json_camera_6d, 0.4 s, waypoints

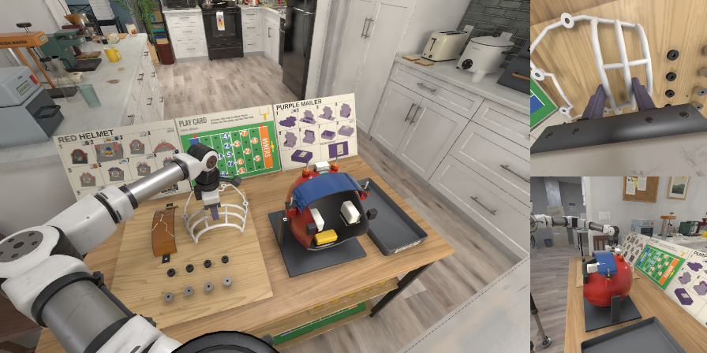R -168 113 747, -1 73 68, 27 66 -70, 45. Base. Head -25 43. Camera 702, 0 -73 -68
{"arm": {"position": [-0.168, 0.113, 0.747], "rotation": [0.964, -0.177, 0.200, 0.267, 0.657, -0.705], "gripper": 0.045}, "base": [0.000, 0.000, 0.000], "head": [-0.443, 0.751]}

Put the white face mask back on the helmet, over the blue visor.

{"arm": {"position": [-0.148, -0.004, 0.630], "rotation": [0.964, -0.177, 0.199, 0.267, 0.660, -0.703], "gripper": 0.035}, "base": [0.000, 0.000, 0.000], "head": [-0.446, 0.750]}
